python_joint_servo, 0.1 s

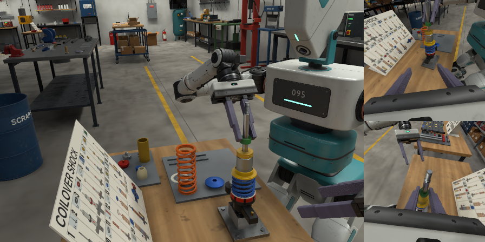R joints 83 32 -54 118 -94 78 18, 427 27 1019, 29 65 -70, 91 -41 0, 30. L joints 56 72 -42 95 -49 81 -64, 450 256 947, 8 -82 -57, -99 -10 0, 88. Torso joints 238. Base. Camera 984 512 1357, -54 -76 -37, -81 59 -4
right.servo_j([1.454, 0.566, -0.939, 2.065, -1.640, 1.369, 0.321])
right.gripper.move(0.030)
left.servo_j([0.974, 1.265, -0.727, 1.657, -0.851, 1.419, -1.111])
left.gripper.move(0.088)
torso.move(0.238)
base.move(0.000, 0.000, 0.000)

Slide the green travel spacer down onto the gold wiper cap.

right.servo_j([1.405, 0.584, -0.960, 2.095, -1.677, 1.340, 0.318])
right.gripper.move(0.021)
